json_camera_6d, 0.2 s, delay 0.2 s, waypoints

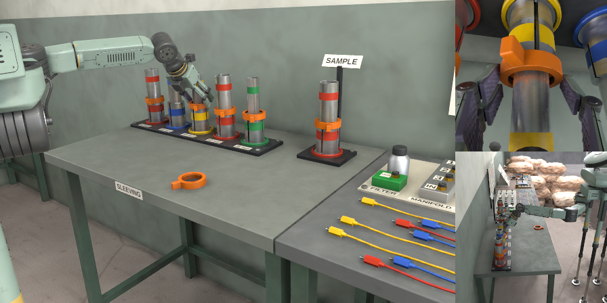R -98 -175 1382, 36 51 78, -87 -13 48, 69. Base. Camera 412, -5 -94 -34
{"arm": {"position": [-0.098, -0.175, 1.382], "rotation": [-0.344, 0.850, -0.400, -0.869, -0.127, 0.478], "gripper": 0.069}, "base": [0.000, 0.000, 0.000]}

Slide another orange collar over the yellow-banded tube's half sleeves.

{"arm": {"position": [-0.098, -0.168, 1.384], "rotation": [-0.359, 0.845, -0.397, -0.860, -0.135, 0.492], "gripper": 0.054}, "base": [0.000, 0.000, 0.000]}
